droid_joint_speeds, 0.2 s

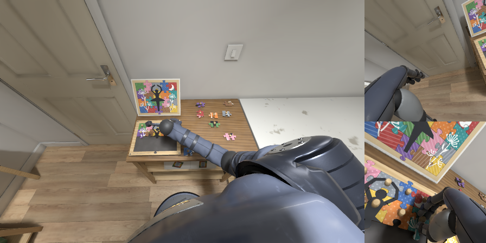R joints 16 12 -36 95 -15 -90 70, 512 -158 30, -3 0 -100, 80 -60 -2, 9, tips 15 33 124, 24 57 125, 6 58 125, -9 40 64, -21 39 58. L joints 48 117 -36 143 89 -55 42, 351 356 385, 0 0 -100, -100 0 0, 96, tips 15 12 123, 21 -106 124, 4 -106 125, -13 -107 122, -28 -104 102. Torso joints 795. Base. Head -26 54. Camera 116 -32 697, 53 -26 -81, -44 -90 0

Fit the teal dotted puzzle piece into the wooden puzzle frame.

[0.01, 0.00, 0.00, 0.02, 0.00, -0.02, -0.01, 0.81, 0.000, -0.020, 0.000, 0.000, 0.020, 0.000, 0.000, 0.016, 0.000, 0.000, 0.000, 0.000, 0.000, 0.000, 0.000, 0.00, 0.00, 0.00, 0.00, 0.00, 0.00, 0.00, 0.00, 0.000, 0.000, 0.000, 0.000, 0.000, 0.000, 0.000, 0.000, 0.000, 0.000, 0.000, 0.000, 0.000, 0.000, 0.000, 0.000, 0.000, 0.000, 0.00, 0.00, 0.00]
